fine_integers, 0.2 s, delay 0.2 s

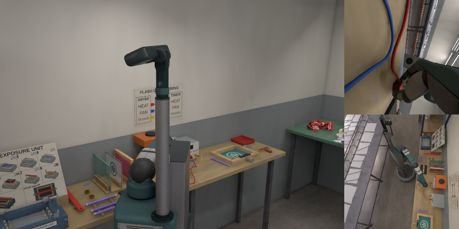R 29 -462 17, 64 50 -58, -67 73 -12, 12, tips 15 27 124, 16 66 125, 6 44 74. Base. Camera -243 1248 936, 13 -96 -26, -99 -14 1
2856,-46177,1696,-8666,20292,2881,1239,1547,2741,12405,1556,6603,12538,607,4356,7400,0,0,0

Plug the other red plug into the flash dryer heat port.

2843,-46195,1701,-8670,20297,2877,727,1547,3041,12405,1500,6242,12459,611,4326,7375,-1,0,-1
